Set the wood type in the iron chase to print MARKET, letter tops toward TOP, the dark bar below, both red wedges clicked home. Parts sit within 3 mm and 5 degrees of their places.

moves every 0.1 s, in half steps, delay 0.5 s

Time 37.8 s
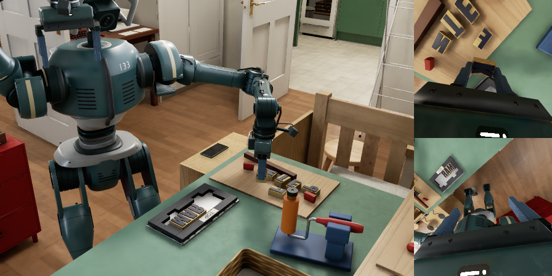C526 R422581506500600500412500452110e351550513 L543679544500600499474499403049e543631619

L430500472499592498500
L430500472500590500500
L433506472500586500500
L438512476499582498500
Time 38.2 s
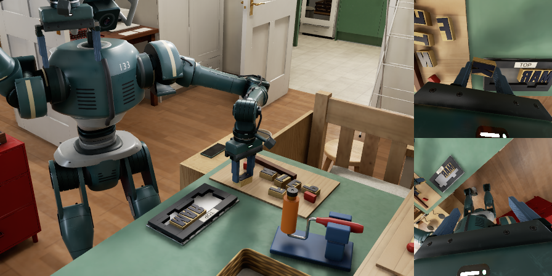C526 R422581506500600500412500452110e351550513 L528679538500600500419500442049e543635610

L448520481499570498500
L459526485499554498500
L475530489500532500500e493506482
L489530496500514500500
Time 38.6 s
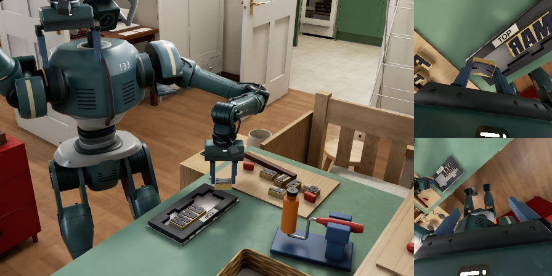C526 R422581506500600500412500452110e351550513 L514679532500600500400500506049e542639599

L496518498
L500508500
L502502499500500500500
hold
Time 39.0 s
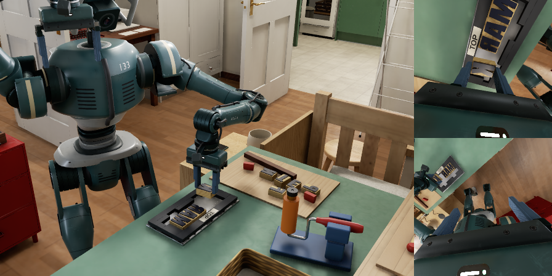C526 R422581506500600500412500452110e351550513 L502683527500600499417500556049e539643590

hold
hold
L500506500
L502514499
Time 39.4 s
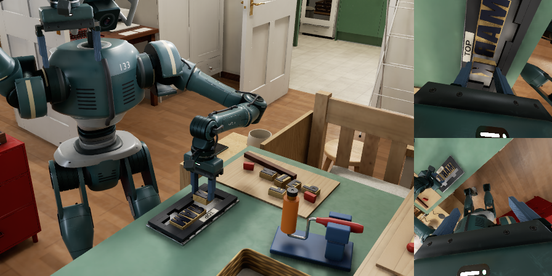C526 R422581506500600500412500452110e351550513 L501687526500600499421500561049e539643590

L503524500
L501528502500502500500
L500526500
L500518497
L499510496
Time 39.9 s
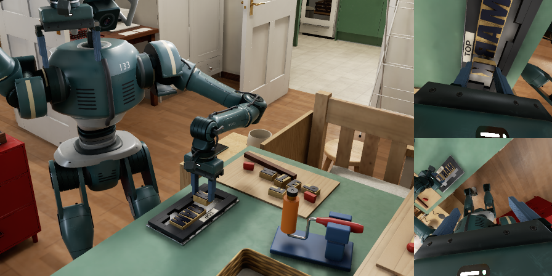C526 R422581506500600500412500452110e351550513 L501688526500600499421500561049e539644590

L498506494
L499504496
L499502496
hold
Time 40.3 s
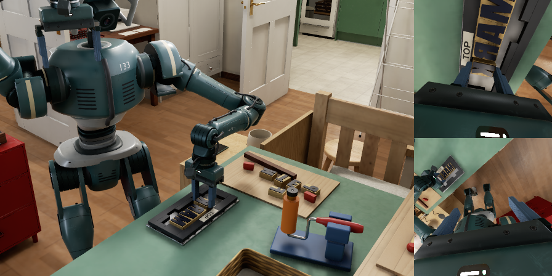C526 R422581506500600500412500452110e351550513 L501694526500600500421500561049e538645591

L500502497
hold
hold
L500500500500500500500
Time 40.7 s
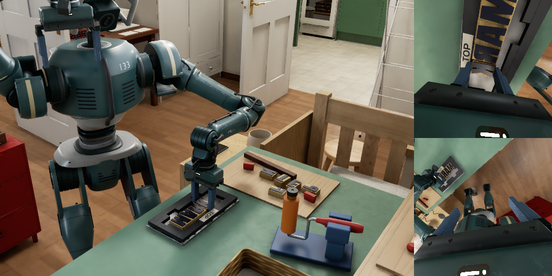C526 R422581507500600500412500452110e351550513 L501695526500600500421500562049e537646590

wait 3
L500500500500500500510
L500500500500500500508
hold
hold
L500494500
L502478499
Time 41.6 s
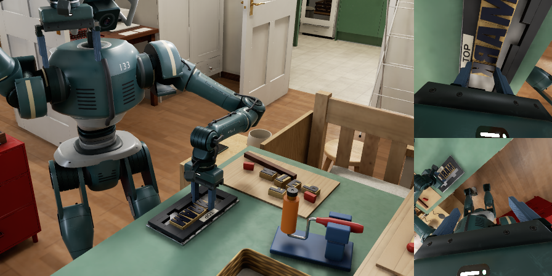C526 R422581506500600500412500452110e351550513 L501695525500600500421500562049e537646590

L510460502500506500500
L530448511500518500500
L558448523499536498500
L585460534499556498500
